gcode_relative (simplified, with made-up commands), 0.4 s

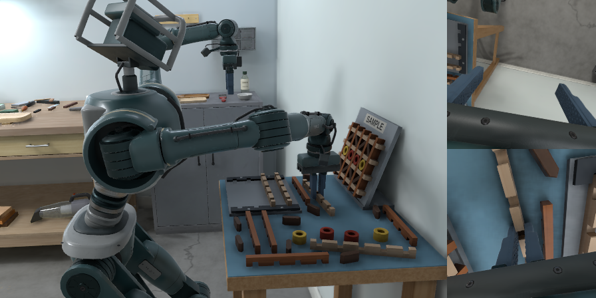R 535 18 20, 0 0 -100, -99 -11 0, 11. L 307 394 280, 0 0 -100, 0 100 0, 110. Base. Camera 235 -1035 491, 3 96 -29, 100 -4 -3

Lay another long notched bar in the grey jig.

T1 G91 G1 X-41.5 Y9.7 Z48.7 A-0.1 B4.0 C-1.9 S0.1
